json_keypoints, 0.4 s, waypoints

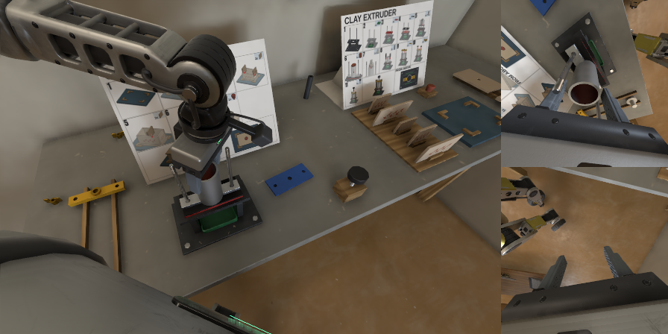R 300 -300 290, 0 0 -100, 92 -39 0, 70. L 312 191 180, 0 17 -98, -100 3 0, 65. Base. Head 20 52. Camera 111 26 510, 58 21 -79, 34 -94 0
{"right": {"points": [299.5, -300.4, 409.8, 258.2, -282.6, 289.8, 341.3, -317.4, 289.9]}, "left": {"points": [312.0, 169.9, 298.1, 270.0, 192.0, 180.0, 354.8, 189.5, 179.9]}, "base": [0.0, 0.0, 0.000], "head": [0.349, 0.907]}

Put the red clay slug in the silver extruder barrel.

{"right": {"points": [299.2, -300.6, 409.9, 257.9, -282.8, 289.9, 341.1, -317.5, 290.0]}, "left": {"points": [305.6, 189.6, 375.0, 264.0, 210.0, 256.4, 348.8, 208.8, 256.8]}, "head": [0.348, 0.906]}
